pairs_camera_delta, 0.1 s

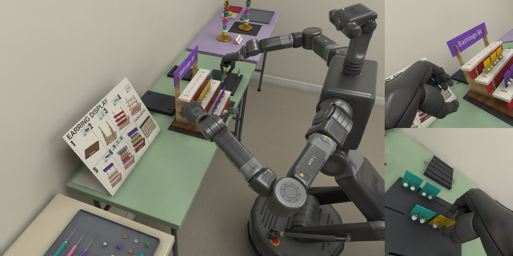R 191 -329 1769, -17 70 70, -85 -45 25, 8, tips 15 30 124, 16 63 126, 7 44 75, -10 40 66, -22 39 60. L 13 -44 1197, -6 25 97, 53 83 -18, 30, tips 15 -25 125, 21 -70 126, 4 -69 125, -13 -70 121, -28 -72 109. Base. Camera 977, 0 -75 -66

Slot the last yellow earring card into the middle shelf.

R: position x=+0 y=+0 z=+0 grip=-2 thumb thumb_x=+0 thumb_y=+2 thumb_z=+0 index index_x=+0 index_y=-3 index_z=+0 middle middle_x=+0 middle_y=+0 middle_z=+0 ring ring_x=+0 ring_y=+0 ring_z=+0 little little_x=+1 little_y=+1 little_z=-1 | L: position x=+0 y=+0 z=+0 grip=+1 thumb thumb_x=+0 thumb_y=+0 thumb_z=+0 index index_x=+0 index_y=+0 index_z=-1 middle middle_x=+0 middle_y=+0 middle_z=+0 ring ring_x=+0 ring_y=+0 ring_z=+0 little little_x=+0 little_y=+0 little_z=+0 | base forward=+0 left=+0 turn_left=+0.0
